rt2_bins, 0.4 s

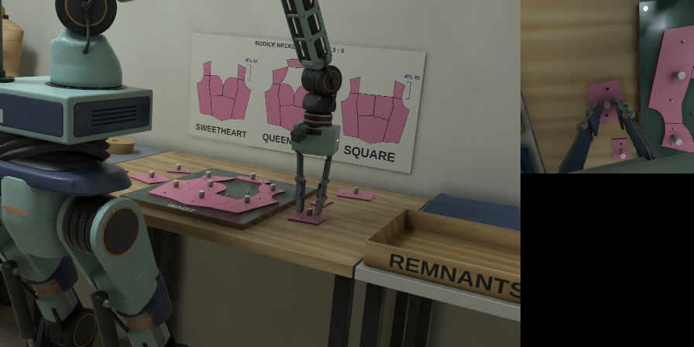R 402 -319 33, 0 0 -100, -18 98 0, 30. Base. Camera -860 -854 417, 86 45 -23, 48 -87 7

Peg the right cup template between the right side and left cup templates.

0 128 128 127 128 128 128 254 128 128 128
